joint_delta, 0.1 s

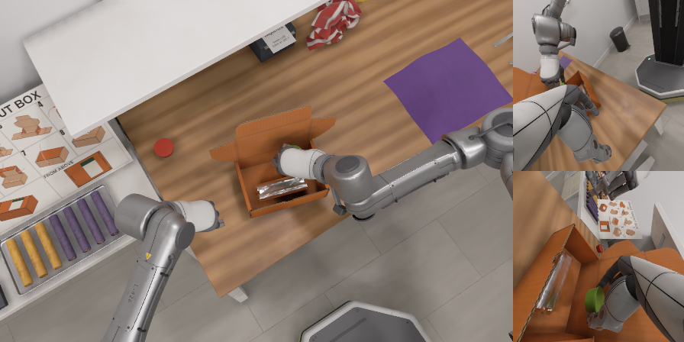R joints 61 44 -75 117 19 -68 34, 662 -57 101, 48 -28 -83, 59 80 7, 30, tips 13 17 134, 16 78 135, 7 48 70, -11 46 62. L joints 61 60 -51 104 103 -78 -54, 619 226 134, 13 14 -98, 26 95 17, 41, tips 12 -12 134, 16 -90 135, 7 -47 80, -11 -43 71. Torso joints 719. Base. Camera 362 193 1136, 29 -14 -95, -53 -85 -3

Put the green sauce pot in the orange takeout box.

R500500500500500500500485t500506499i500494499m500500500r500500500 L500500500500500500500499t500500500i500501500m501500500r500500499 B500500500
